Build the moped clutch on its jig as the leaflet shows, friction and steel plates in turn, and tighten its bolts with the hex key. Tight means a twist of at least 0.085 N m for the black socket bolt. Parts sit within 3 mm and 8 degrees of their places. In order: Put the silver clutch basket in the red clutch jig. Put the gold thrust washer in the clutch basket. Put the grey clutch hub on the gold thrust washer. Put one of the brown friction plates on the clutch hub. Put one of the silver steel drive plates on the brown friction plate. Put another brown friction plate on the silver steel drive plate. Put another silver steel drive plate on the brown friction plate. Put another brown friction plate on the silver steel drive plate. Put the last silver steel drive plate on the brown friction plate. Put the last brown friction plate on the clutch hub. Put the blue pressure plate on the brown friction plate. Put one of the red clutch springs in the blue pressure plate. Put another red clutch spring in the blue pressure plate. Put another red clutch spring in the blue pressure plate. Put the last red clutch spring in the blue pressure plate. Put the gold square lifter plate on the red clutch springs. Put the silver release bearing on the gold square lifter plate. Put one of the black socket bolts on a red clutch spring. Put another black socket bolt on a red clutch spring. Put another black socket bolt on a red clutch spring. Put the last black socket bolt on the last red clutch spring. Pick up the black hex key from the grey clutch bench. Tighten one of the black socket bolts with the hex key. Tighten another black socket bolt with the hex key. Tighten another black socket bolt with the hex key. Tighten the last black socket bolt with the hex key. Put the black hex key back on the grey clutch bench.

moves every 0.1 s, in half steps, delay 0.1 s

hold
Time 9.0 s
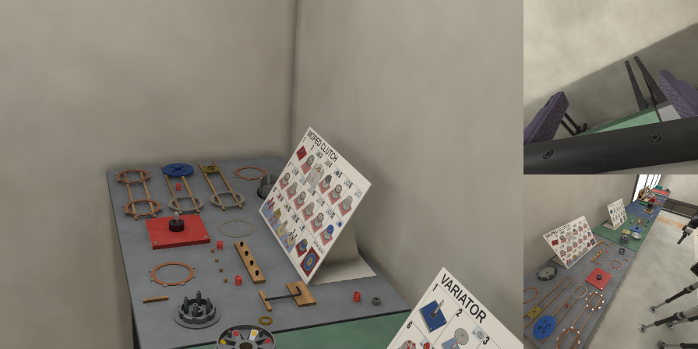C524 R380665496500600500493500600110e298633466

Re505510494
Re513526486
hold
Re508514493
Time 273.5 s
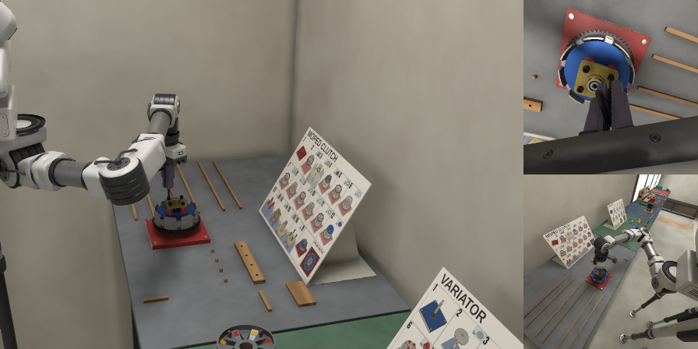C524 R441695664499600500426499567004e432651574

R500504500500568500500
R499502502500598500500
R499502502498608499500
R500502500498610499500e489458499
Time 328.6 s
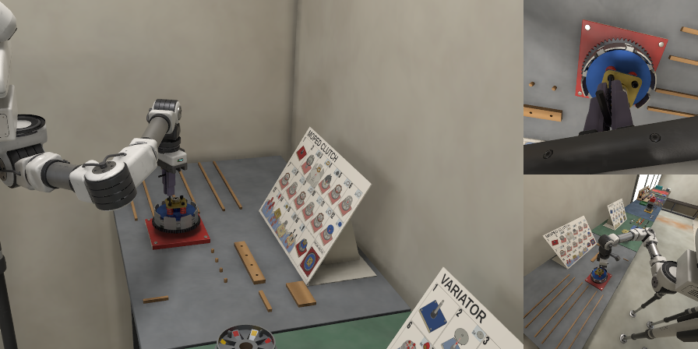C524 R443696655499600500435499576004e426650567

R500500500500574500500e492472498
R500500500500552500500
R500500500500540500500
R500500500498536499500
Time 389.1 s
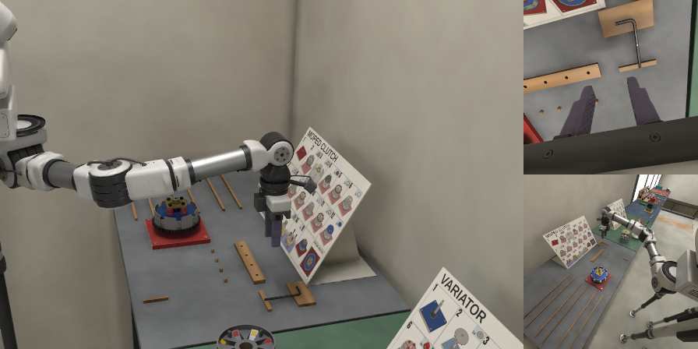C524 R514695593500600501530501404040e427650568

hold
hold
hold
hold
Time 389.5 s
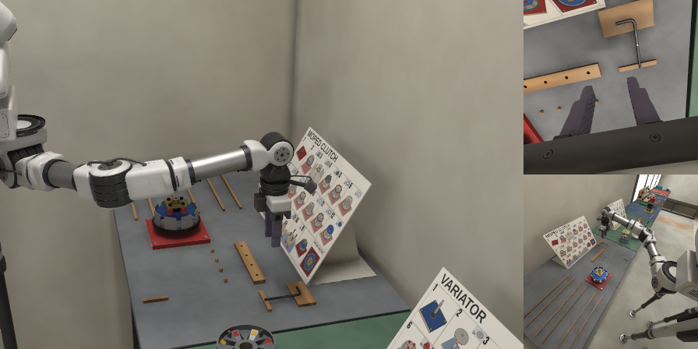C524 R514695593500600501530501404040e427650568

hold
hold
hold
hold
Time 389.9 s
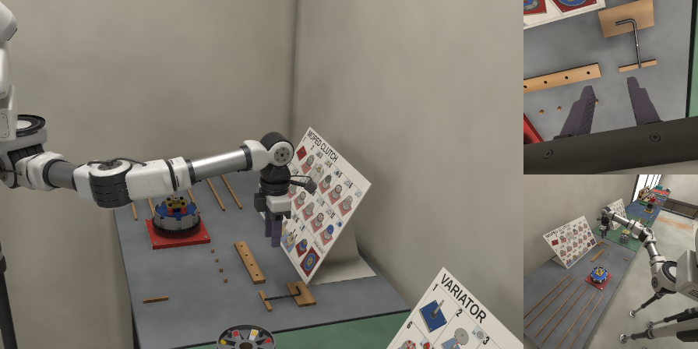C524 R514695593500600501530501404040e427650568

done
